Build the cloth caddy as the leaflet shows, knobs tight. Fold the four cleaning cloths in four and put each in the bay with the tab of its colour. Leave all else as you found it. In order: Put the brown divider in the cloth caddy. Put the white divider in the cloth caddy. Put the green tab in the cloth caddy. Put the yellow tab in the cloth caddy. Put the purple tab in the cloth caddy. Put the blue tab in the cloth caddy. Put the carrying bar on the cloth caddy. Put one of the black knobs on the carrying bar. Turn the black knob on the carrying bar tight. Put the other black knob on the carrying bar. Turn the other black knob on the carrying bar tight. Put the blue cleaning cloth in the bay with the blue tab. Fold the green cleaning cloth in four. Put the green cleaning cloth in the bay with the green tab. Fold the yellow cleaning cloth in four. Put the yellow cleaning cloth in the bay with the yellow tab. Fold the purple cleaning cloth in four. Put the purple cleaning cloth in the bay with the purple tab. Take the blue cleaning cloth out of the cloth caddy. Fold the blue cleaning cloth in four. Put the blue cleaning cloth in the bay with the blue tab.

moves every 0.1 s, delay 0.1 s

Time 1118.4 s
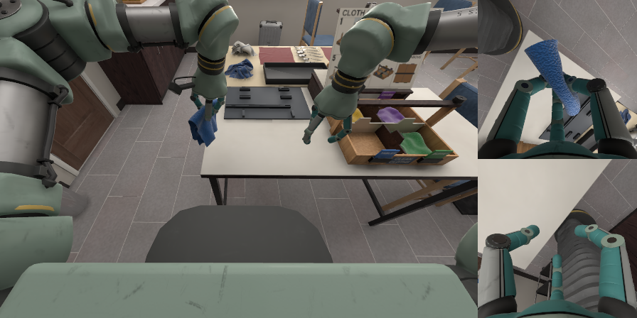C554 R557586335499600500509500400064t500459647i534520647m465520647e612509293 L475581351479597508409478536001t500513645i505497642m495497642e422523319 E500554

L501496499500477500500
L501497499500479500500
L501496499500480500500
L500497498500484500500
L500497498500488500500
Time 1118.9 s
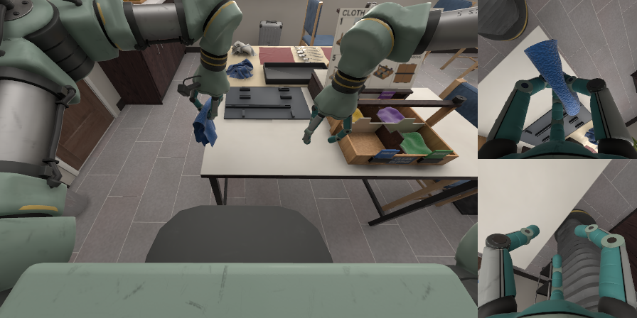C554 R557586335499600500509500400064t500459647i534520647m465520647e612509293 L475580351478597502403477509001t500513645i505497642m495497642e425523320 E500554

L499498498500493500500
hold
L499499499
hold
hold
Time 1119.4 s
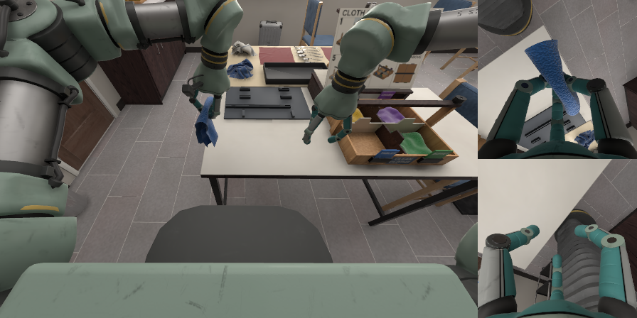C554 R557586335499600500509500400064t500459647i534520647m465520647e612509293 L475580351477597500403477501001t500513645i505497642m495497642e425524320 E500554

hold
hold
hold
L498499499
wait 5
L499498498 B500497500
B500491500
B500484500
B500477500
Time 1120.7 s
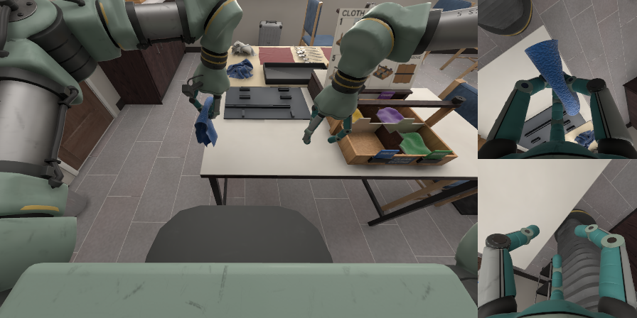C554 R558586335500600500509500400064t500459647i534520647m465520647e615509293 L476580351478598500402478501001t500513645i505497642m495497642e428524320 E500554

B501470500
B501463500
B501457500
B501452500
B501448500
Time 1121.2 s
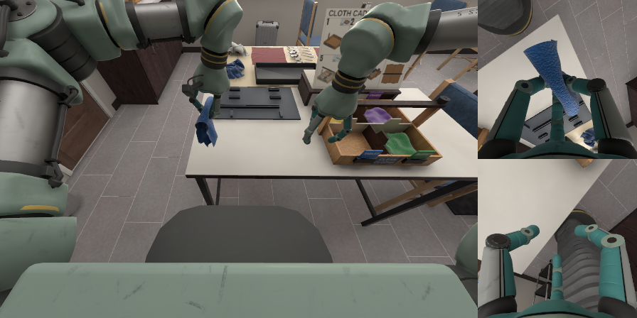C554 R564587334499600500507500400064t500459647i534520647m465520647e621511292 L483581351478597500403478502001t500513645i505497642m495497642e435525322 E500554

B501443500
B501439500
B501435500
B501432500
B501430500
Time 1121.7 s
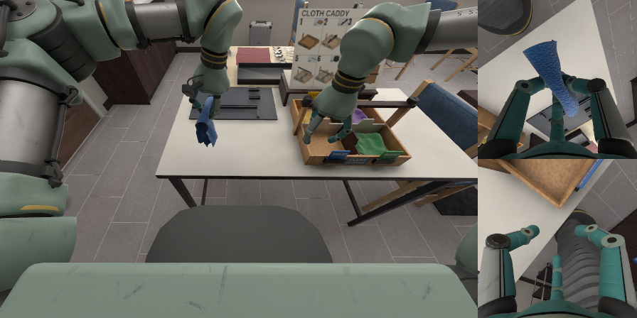C553 R568586336499600500508500400064t500459647i534520647m465520647e626510293 L486580352478597500403478502001t500513645i505497642m495497642e439524323 E500554

B501429500
B501428500
B501427500
B501428500
B501430500
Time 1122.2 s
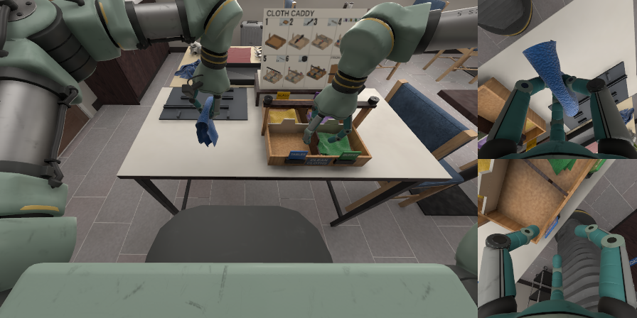C554 R564586336499600500509500400064t500459647i534520647m465520647e623510294 L482580352477597500403477501001t500513645i505497642m495497642e436524321 E500554

B501432500
B501434500
B501437501
B501441501
B501445500
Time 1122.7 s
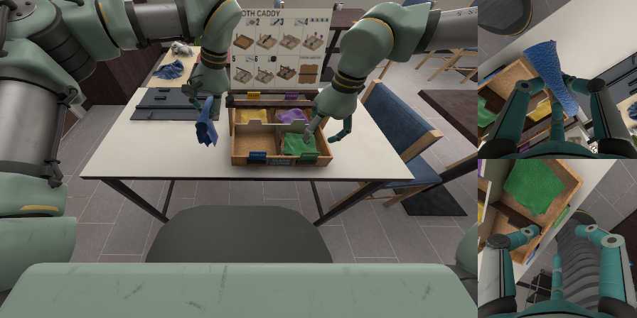C554 R568589335499600500508500400064t500459647i534520647m465520647e625512293 L487583352477597500403477502001t500513645i505497642m495497642e439527322 E500554

B501450499
B501456500
B501462500
B501468500
B500474500
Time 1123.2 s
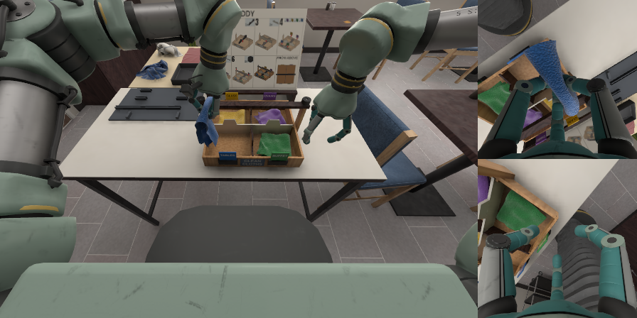C554 R560585335499600500508500400064t500459647i534520647m465520647e614509293 L479579352477597500403477501001t500513645i505497642m495497642e427523322 E500554

B500481500
B500488500
hold
hold
hold
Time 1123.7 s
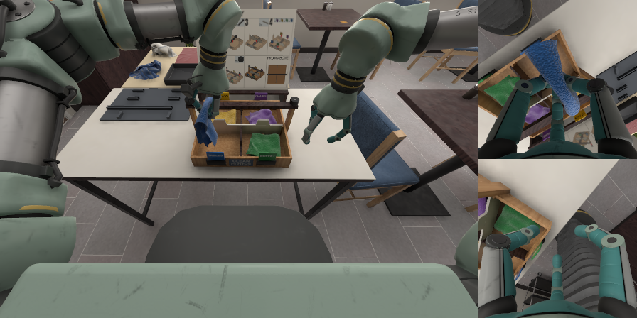C554 R559587333499600500508500400064t500459647i534520647m465520647e613510291 L478580350477597500403477502001t500513645i505497642m495497642e426524320 E500554

hold
hold
hold
hold
hold
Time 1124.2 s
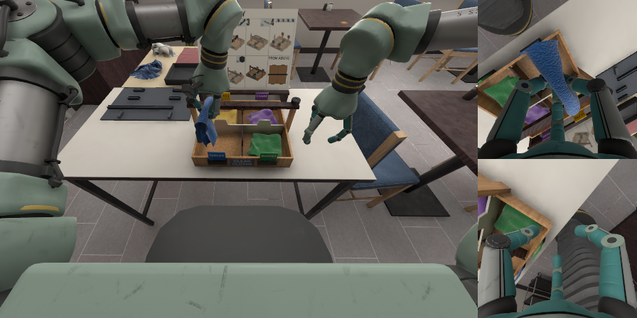C554 R559585336499600500509500400064t500459647i534520647m465520647e614509294 L478579352477597500403477501001t500513645i505497642m495497642e427523322 E500554

L497500500
L496502500500500501500
L495505502500500502500
L494507503500500503500
L494510504500500503500
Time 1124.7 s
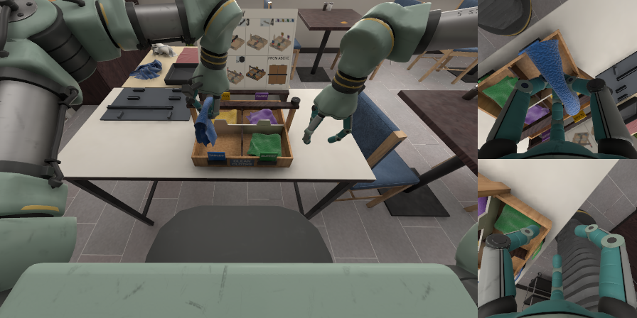C554 R560587333499600500508500400064t500459647i534520647m465520647e615510291 L478581350476597500403476502001t500513645i505497642m495497642e428525320 E500554

L492511505500500504500
L492513506501500504500
L491513506501500504500
L491514507501500504500
L491513507500500505500
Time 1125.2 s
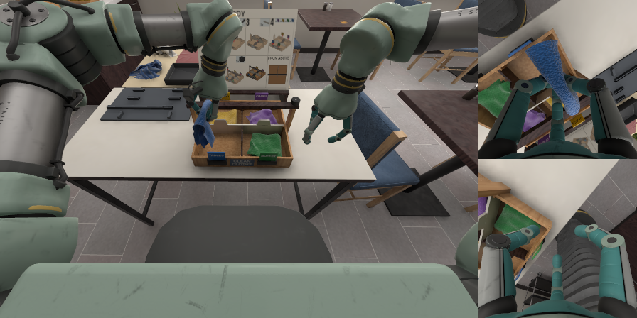C554 R560587333499600500508500400064t500459647i534520647m465520647e614510291 L475586353472596500404472501001t500513645i505497642m495497642e429527321 E500554

L492512506500500505500
L493511505
L494509504501500503500
L495506503
hold
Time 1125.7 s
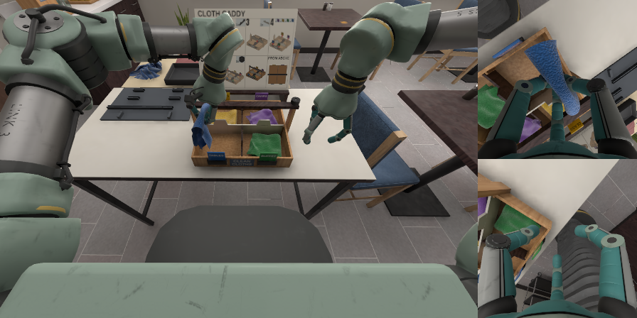C554 R560587333499600500508500400064t500459647i534520647m465520647e614510291 L473591355467594500406467501001t500513645i505497642m495497642e430528322 E500554

hold
hold
hold
hold
hold
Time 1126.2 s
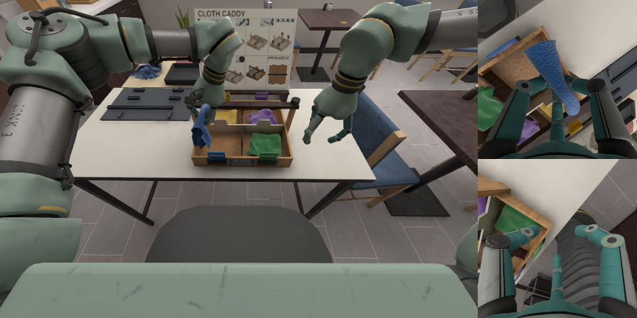C554 R560587333499600500508500400064t500459647i534520647m465520647e614510291 L472591356466594501406466501001t500513645i505497642m495497642e430529322 E500554

hold
hold
hold
L499501499
L499503499500499501500
L499507499
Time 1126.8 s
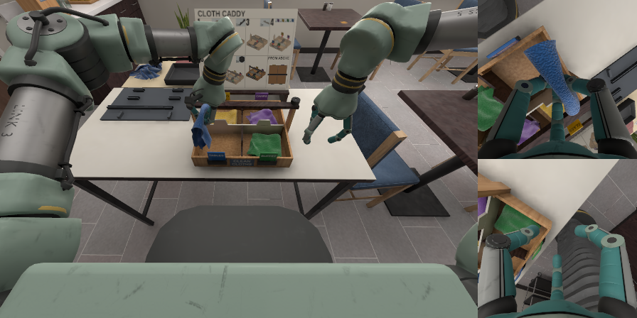C554 R560587333499600500508500400064t500459647i534520647m465520647e614510291 L472592356466594501406466501001t500513645i505497642m495497642e430529322 E500554

L500510498
L500512498500500501500
L500514498500500501500
L498514499500500502500
L496513499
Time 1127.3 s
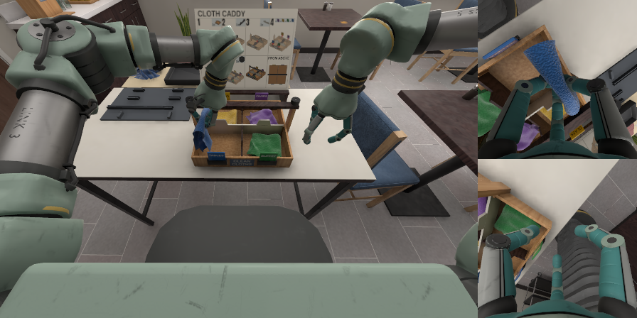C554 R560587333499600500508500400064t500459647i534520647m465520647e614510291 L472596356464593500407464501001t500513645i505497642m495497642e431532323 E500554

L494512499500500502500
L493511499500500502500
L492511499500500502500
L492511499500500502500
L494511498
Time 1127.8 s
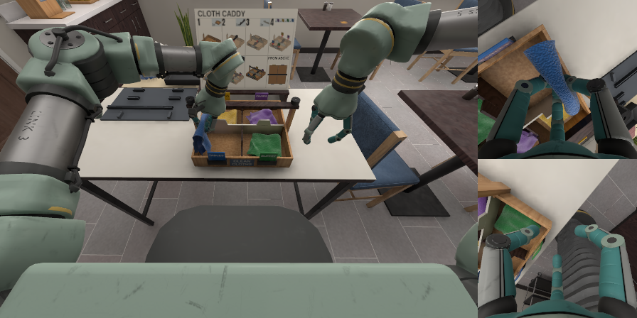C554 R560587333499600500508500400064t500459647i534520647m465520647e614510291 L471601356462593500407462501001t500513645i505497642m495497642e431534323 E500554

L496511498
L499510498
L502509499
L505508499
L509507499500500499500
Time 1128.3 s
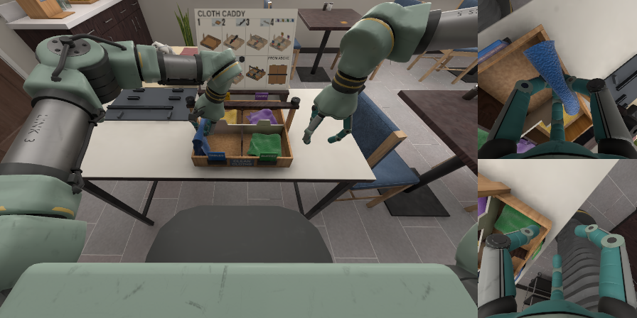C554 R560587333499600500508500400064t500459647i534520647m465520647e614510291 L470605356461592500408461501001t500513645i505497642m495497642e431537324 E500554

L510507499
L511506499500500498500
L511507499500500498500
L511507498500500497500
L512508498
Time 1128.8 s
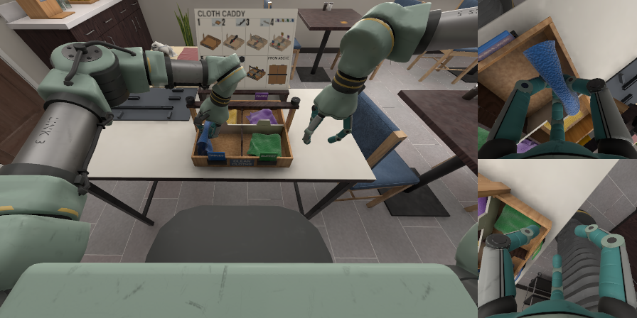C554 R560587333499600500508500400064t500459647i534520647m465520647e614510291 L474608356462593500407462501001t500513645i505497642m495497642e434540324 E500554

L512508498500500497500
L512508499
L511508499500500497500
L511508499
L511509498500500497500
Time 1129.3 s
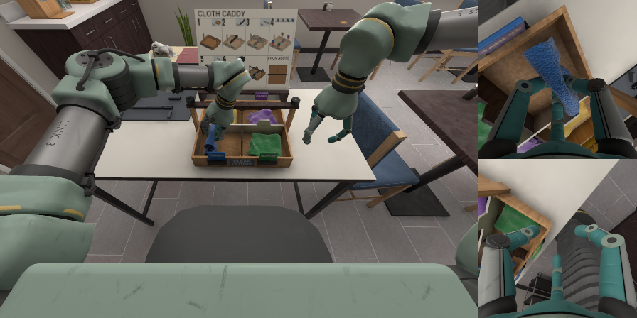C554 R560587333499600500508500400064t500459647i534520647m465520647e614510291 L478611356465594500406465501001t500513645i505497642m495497642e436543325 E500554

L510509498
L509509499501500498500
L508509499501500498500
L508510499
L508510499500500498500
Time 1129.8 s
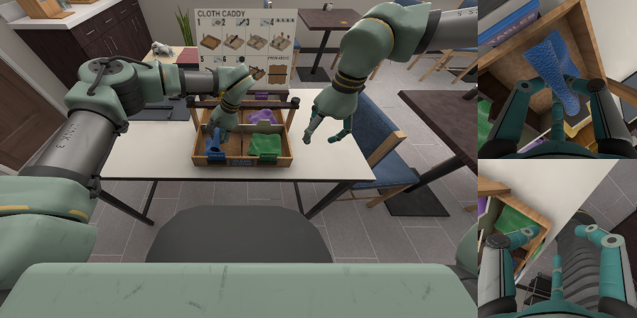C554 R560587333499600500508500400064t500459647i534520647m465520647e614510291 L483616356468595500405468501001t500513645i505497642m495497642e439547325 E500554

L508509499500500498500
L508509499500500497500
L507509498
L507509499500500498500
L506508499500500498500
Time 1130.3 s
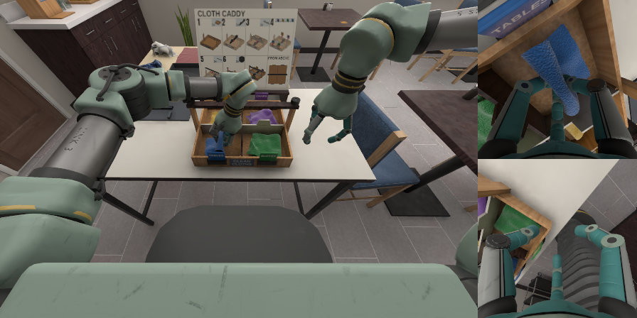C554 R560587333499600500508500400064t500459647i534520647m465520647e614510291 L486620356471596500404471501001t500513645i505497642m495497642e441550326 E500554

L505507499
L504505498
hold
hold
hold
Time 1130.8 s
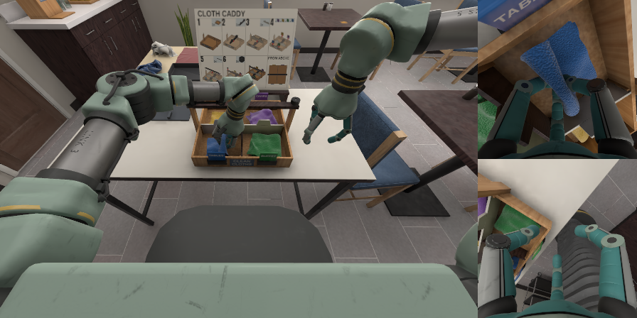C554 R560587333499600500508500400064t500459647i534520647m465520647e614510291 L488622356472596500404472501001t500513645i505497642m495497642e442552326 E500554

L499499499
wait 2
Lt500484491i484509489m515509489
L499499499500500499500t500492496i494503497m506503497
L499499499500500498500t500501500i505497503m494497503
L499499499500500497500t500506501i511494504m489493504
L499499499500500497500t500506502i512493504m487493505
L500499499500500496500t500506502i510494503m490494503
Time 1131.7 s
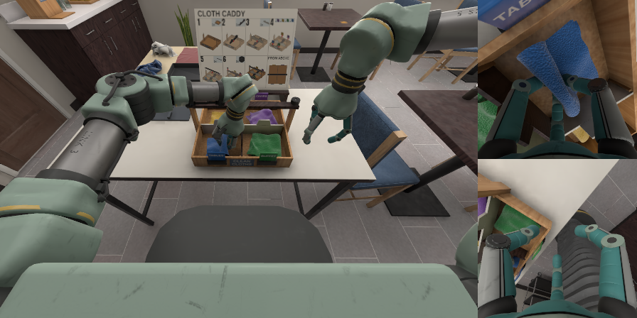C554 R560587333499600500508500400064t500459647i534520647m465520647e614510291 L488623356474597500403474501017t500518646i514492646m486492646e441553326 E500554

L500500499500500495500t500504501i506497501
L500500499500500495500t500504500i503498500m497498500
L500500498500500494500t500504500i503498500m497498500
L500500499500500494500
L501499499500500493500t500505500i505497500m495497500
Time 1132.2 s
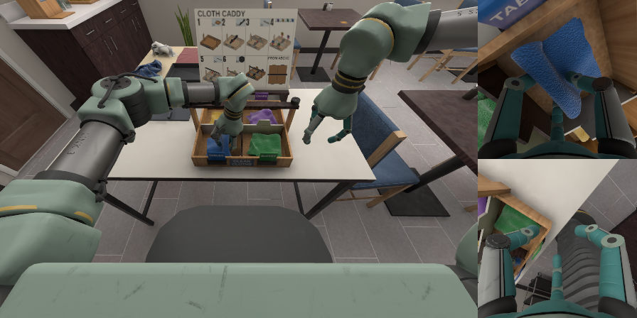C554 R560587333499600500508500400064t500459647i534520647m465520647e614510291 L489623356479598500402479501031t500524647i520488647m480488647e438554325 E500554

L501499499500500493500t500503500i503499500m497499500
L502499499500500492500t500506500i506497500m494497500
L502499499500500492500t500503500i503499500m497499500
L502499498500500493500t500506500i506497500m494497500
L502498498500500494500t500503500i502498500m498498500
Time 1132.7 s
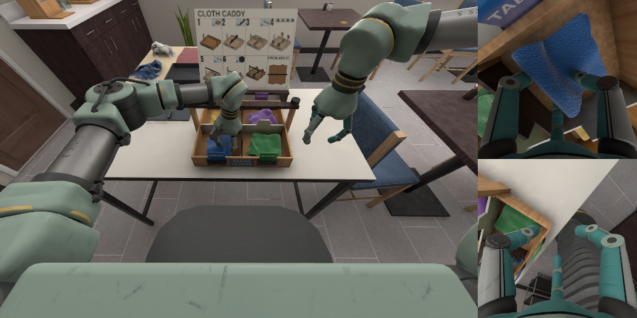C554 R560587333499600500508500400064t500459647i534520647m465520647e614510291 L490623356490599499401490501045t500531647i527485647m473485647e433557325 E500554

L501498498500500495500t500505500i505497500m495497500
L501498499500500495500t500503500i502498500m498498500
L501499499500500495500t500504500i504498500m496498500
L501499499
L500499499500500497500t500502500
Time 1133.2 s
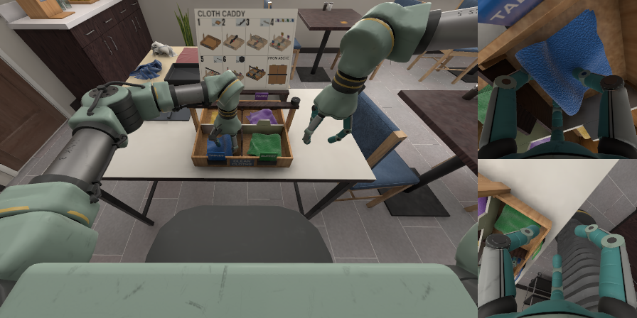C554 R560587333499600500508500400064t500459647i534520647m465520647e614510291 L491623356496600499400496501057t500537647i532482647m468482647e431559324 E500554

hold
hold
hold
L500497498
L500495498501500499500
L500492498
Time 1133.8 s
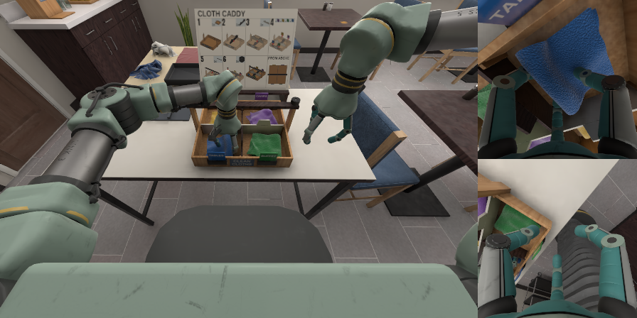C554 R560587333499600500508500400064t500459647i534520647m465520647e614510291 L491623356498600499400498501059t500537647i532481647m468481647e430559324 E500554

L500489499
L500488499500500499500
L500486499
L500486498500500498500
L500485498
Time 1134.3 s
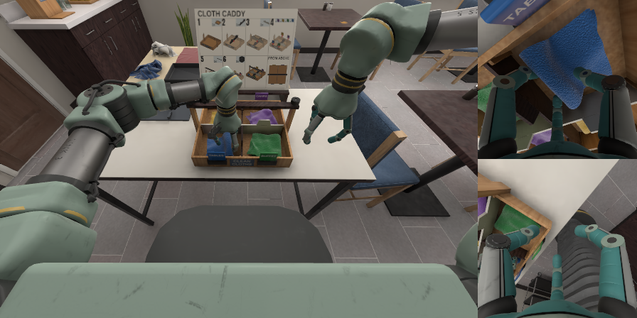C554 R560587333499600500508500400064t500459647i534520647m465520647e614510291 L492619356499600500400499501059t500537647i532481647m468481647e429557324 E500554

L501484498500500498500
L501484499
L501483499
L500482498500500499500
L500480497
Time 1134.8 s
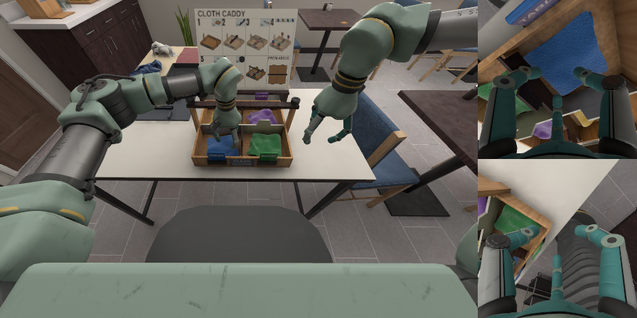C554 R560587333499600500508500400064t500459647i534520647m465520647e614510291 L492614356501600500400501501059t500537647i532481647m468481647e429554324 E500554

L500478497500500500500
L500477497
L500477497
L499477496500500501500
L499477495t500501500i501499500m499499500
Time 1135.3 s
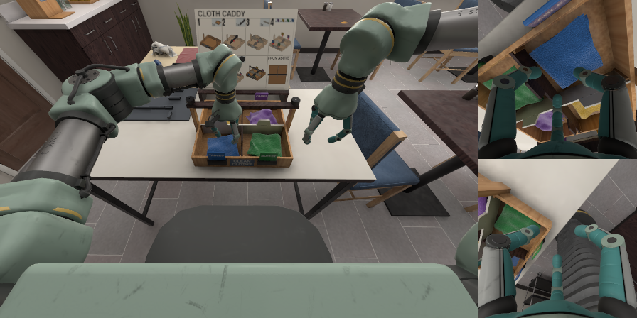C554 R560587333499600500508500400064t500459647i534520647m465520647e614510291 L493606355501600500400501501059t500537647i532481647m468481647e429549324 E500554

L497477492500502501500
L495476489500504501500t500502500i502499500m498499500
L493475486500507500500
L491475483500509500500t500502500i502499500m498499500
L490475481500510500500
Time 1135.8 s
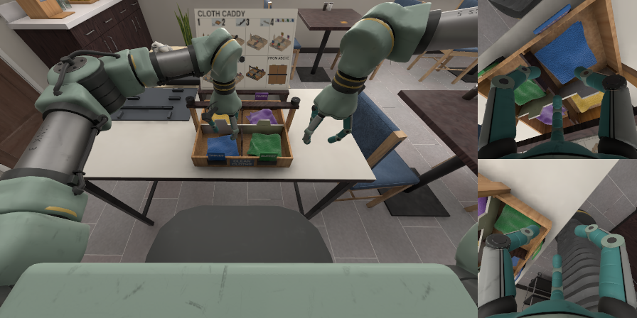C554 R560587333499600500508500400064t500459647i534520647m465520647e614510291 L491598352500600500400500505063t500539647i534480647m466480647e427542323 E500554

L488476480500511500500t500502500i502499500m498499500
L484478480500513500500
L479481479500516500500t500503500i502499500m498499500
L473484478499518500500
L467487477500521500500t500502500i502499500m498499500
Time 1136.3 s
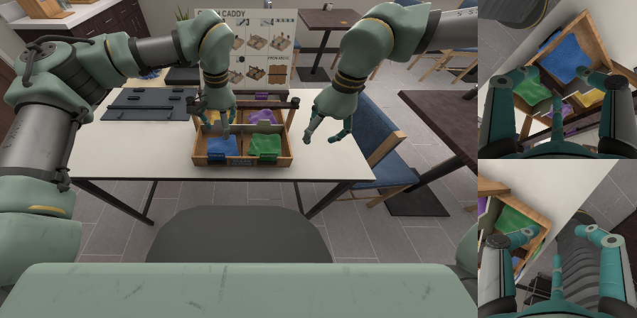C554 R560587333499600500508500400064t500459647i534520647m465520647e614510291 L486590345500600500402500522068t500542647i536479647m464479647e419537321 E500554

L464489476499522500500
L462490476500523500500t500502500i503498500m497498500
L462490476499523500500
L462490476500523500500t500503500i503498500
L463490476500523500500
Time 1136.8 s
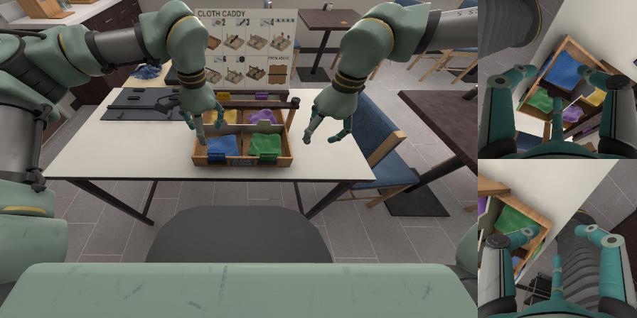C554 R560587333499600500508500400064t500459647i534520647m465520647e615510291 L473586337500600500413500548074t500545647i539477647m461477647e405533314 E500554

L463490476500522500500t500502500m498499500
L465491478500521500500
L468492479499520500500t500502500i501499500
L473493483499517500500
L479495486499513500500
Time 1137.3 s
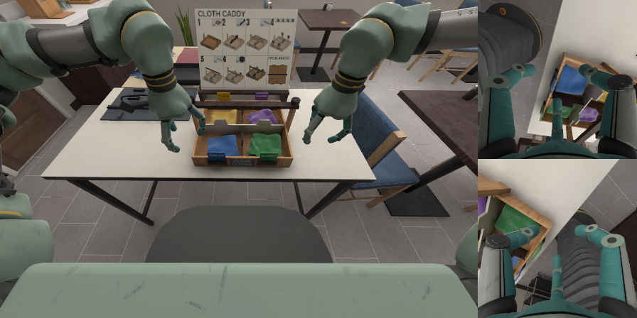C554 R560587333499600500508500400064t500459647i534520647m465520647e615510291 L460583329500600500430500571078t500548647i541476647m459477647e393531305 E500554

L487496491
hold
hold
hold
hold
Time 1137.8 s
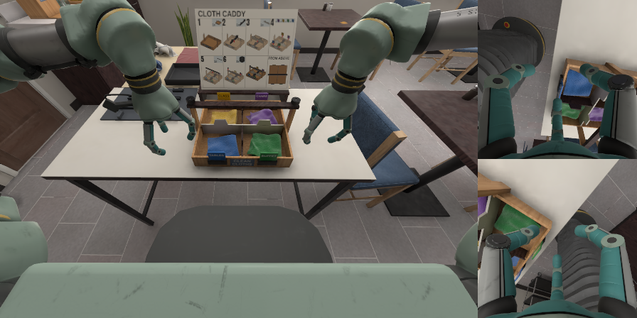C554 R559585337499600500509500400064t500459647i534520647m465520647e614509295 L455581328500600500436500576079t500548647i541476647m459476647e389529305 E500554

hold
hold
hold
hold
hold
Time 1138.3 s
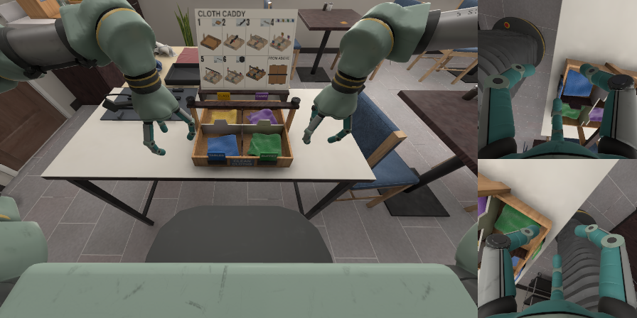C554 R560587333499600500508500400064t500459647i534520647m465520647e615510291 L456582326500600499436500577079t500548647i541476647m459476647e390530303 E500554

hold
hold
hold
hold
hold
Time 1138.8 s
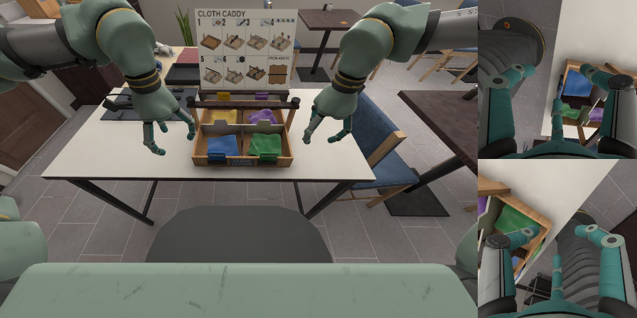C554 R560587333499600500508500400064t500459647i534520647m465520647e615510291 L456582326500600499436500577079t500548647i541476647m459476647e390530303 E500554

done
